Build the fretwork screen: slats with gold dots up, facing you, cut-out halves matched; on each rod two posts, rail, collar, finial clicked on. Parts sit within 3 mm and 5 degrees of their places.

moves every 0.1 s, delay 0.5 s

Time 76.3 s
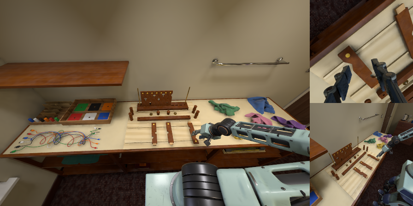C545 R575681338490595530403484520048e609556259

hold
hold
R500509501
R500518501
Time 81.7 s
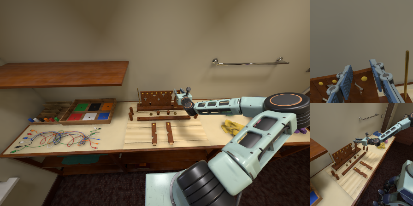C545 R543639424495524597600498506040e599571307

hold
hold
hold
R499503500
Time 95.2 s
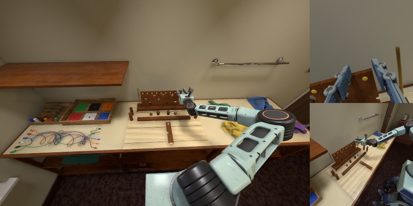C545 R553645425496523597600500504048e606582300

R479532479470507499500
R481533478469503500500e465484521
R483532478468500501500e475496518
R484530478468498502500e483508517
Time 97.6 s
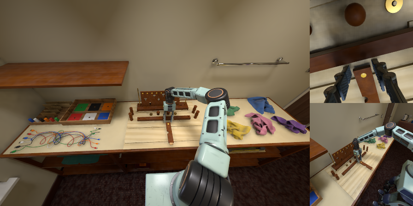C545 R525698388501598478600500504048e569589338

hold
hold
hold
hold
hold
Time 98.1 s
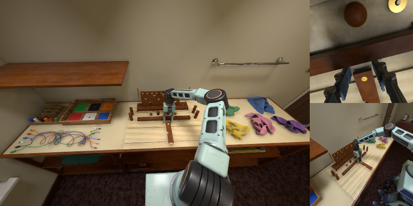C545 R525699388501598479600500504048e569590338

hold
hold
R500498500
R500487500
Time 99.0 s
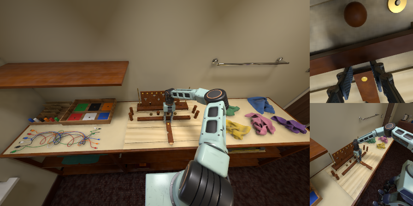C545 R525697387501598479600500504040e569588337

R519458519529504494500
R520458518529504495500e503453470
R520457515529505496500e504463471
R521456515529504497500e509475472
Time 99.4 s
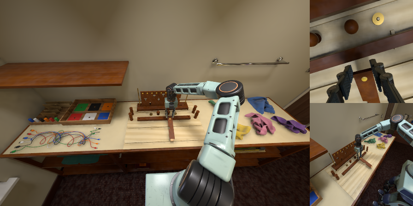C545 R530678393506600507600494498040e576568329

R523456517530502498500e518489473
R525459519529500499500
R527464523528496500500
R529468526526493500500
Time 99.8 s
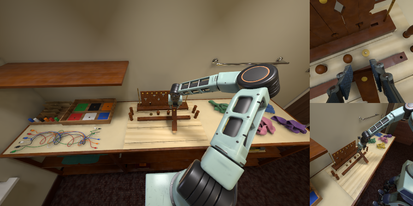C545 R539660401515586548599490488040e578548315

R531472528525490501500
R530478530523488502500
R527487535520489502500
R521497536515491502500
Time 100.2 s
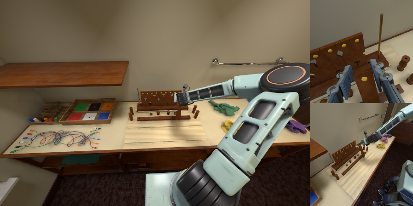C545 R549642408516559580599494485040e589548304

R510505531508495501500
R503508524503499500500
R500506514
R501503505
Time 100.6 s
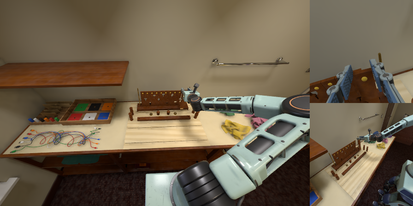C545 R561633422500529596600499500040e606568293

hold
R500501500
hold
R499502500
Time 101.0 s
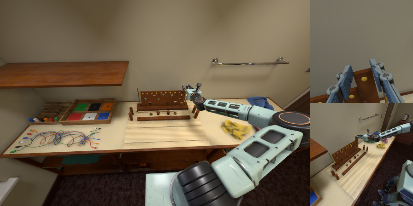C545 R563635431495522597600500505040e609580294

R499503500501500500500
R499508500
R500512500
R500513500
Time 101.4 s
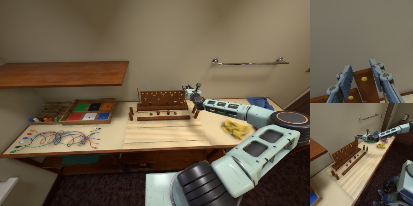C545 R564635431496523597600500504040e608581296

R500511500
R500508500
R500506500
R500505500
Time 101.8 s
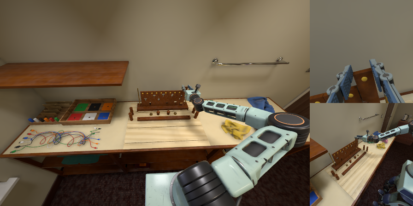C545 R563639431496522598600500504040e609585296

R500506500
R501507500
R501509500
R501510500
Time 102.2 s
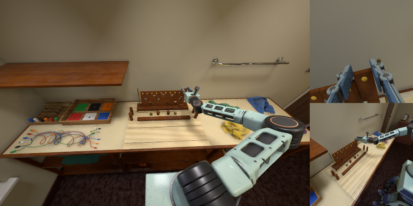C545 R563643431496522598600500504040e609589296

hold
hold
R501505501
R501500501
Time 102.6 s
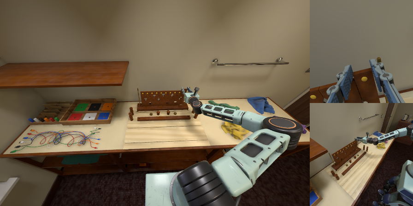C545 R563643432496520598600499505040e609591297

R501496500
R500492500
R499492500
hold
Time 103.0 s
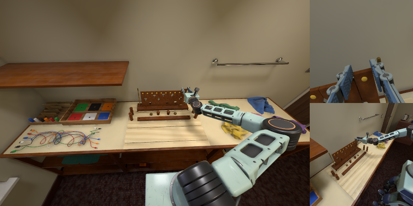C545 R563643432496520598600500504040e609591297

R500500500
hold
hold
hold
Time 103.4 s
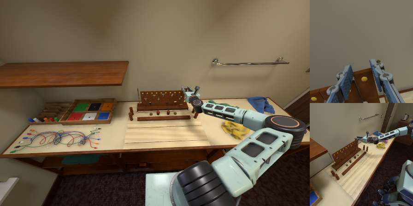C545 R563641432496522597600500504040e609587296

R500502500
R500504501
R500504501e499500502
R500504500
R500505500
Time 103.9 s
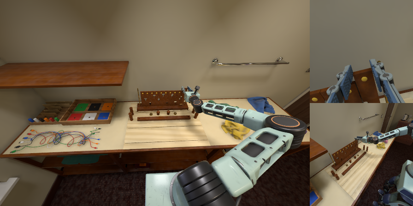C545 R563641432496522597600500504040e609587296

R500506500
R500506500
R500506500
hold
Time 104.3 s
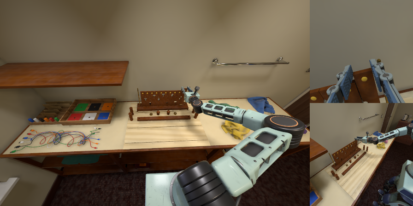C545 R563642432496522598600500504040e609588297

hold
hold
R500500500500500500510
R500500500500500500506
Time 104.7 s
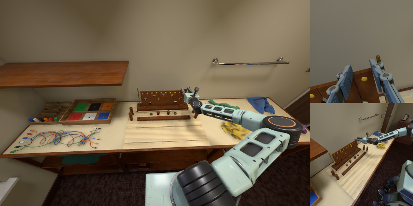C545 R563645432496522598600500504040e609589297

hold
hold
R501498491
R502495476
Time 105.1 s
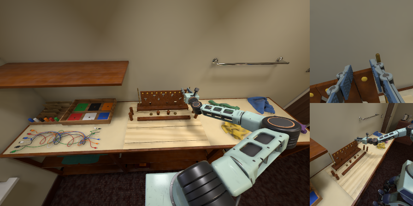C545 R563645432496522597600500504041e609590297

R506500464500505498500
R512512460499512495500
R518525462500516494500
R522535465501517493500
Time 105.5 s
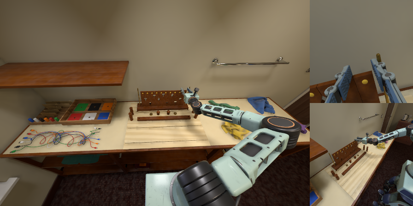C545 R563645430496522597600500504046e609590296

R524539467503512493500
R523538468506504495500e506533480
R525536466506498498500
R526532466504492502500
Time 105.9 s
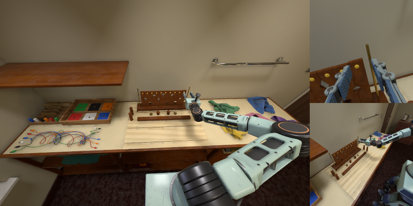C545 R568649414511522597599494490046e612590290

R529529467500488505500
R532527468496485507500
R528524479494487507500
R519522497494491505500
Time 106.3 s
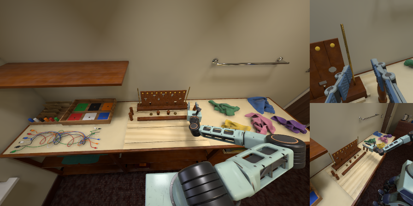C545 R579666399521514597597488481046e615604281

R509516508496495503500
hold
R501500501
hold
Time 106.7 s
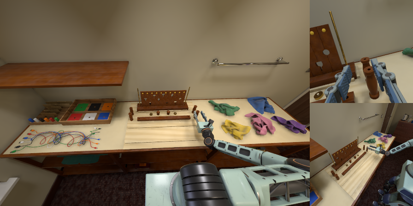C545 R590677387503517598600495498046e618603265

hold
hold
hold
hold
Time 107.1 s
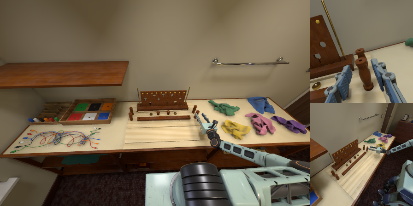C545 R594682388496522598600499504046e618603263

R502500499 B501501500
R505500496 B503504500
R508500494 B506507501
R509500494 B507509501
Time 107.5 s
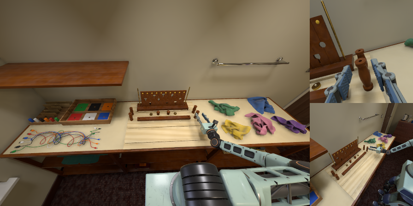C545 R594682388496522598600499504046e618603263

R509501494 B507509501
R508500494 B506508501
R505500496 B504505500
hold
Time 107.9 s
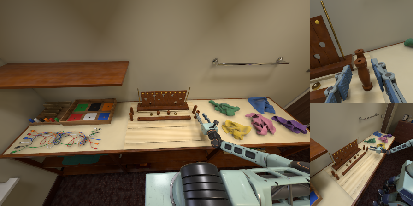C545 R595682387496522598600499504046e618603262

hold
hold
hold
hold
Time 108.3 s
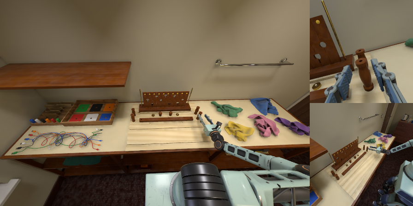C545 R599682384496522598600499504046e618602259

R500500502
R499503510
R498505519
R498506520
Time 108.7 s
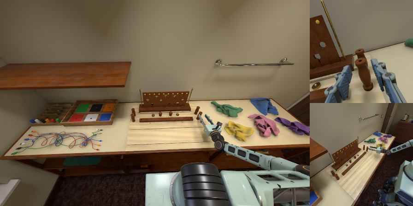C545 R599682384496522598600499504046e618602259

R499505516
R500502509
hold
hold
hold
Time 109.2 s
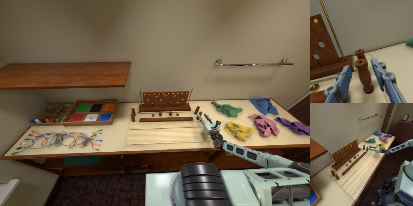C545 R599684390496522598600499504046e618604264

hold
R500500500500500500474
hold
hold
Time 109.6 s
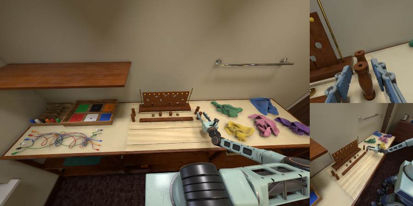C545 R599684393496522598600499504046e617605266

hold
hold
hold
hold
hold
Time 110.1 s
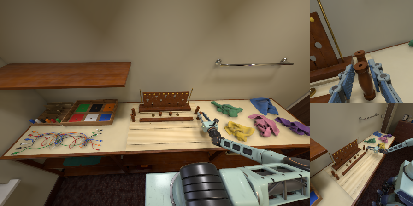C545 R599684393496522598600499504029e617605266

R500492500
R500478500
R495467500502503498500
R485465499506509495500
R477469499510514492500
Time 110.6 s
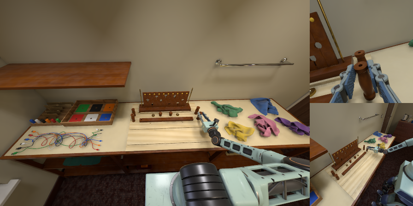C545 R599684393496522598600499504029e617605266

R474475499512517489500
R472476500512520490500
R470472502510522492500
R472465506504522496500
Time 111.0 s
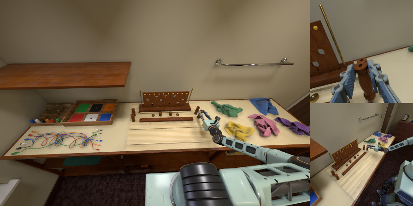C545 R597674393500519598600497500029e618598265

R478460512498521502500
R484456516493519508500
R489456519489515512500
R493455521487509514500
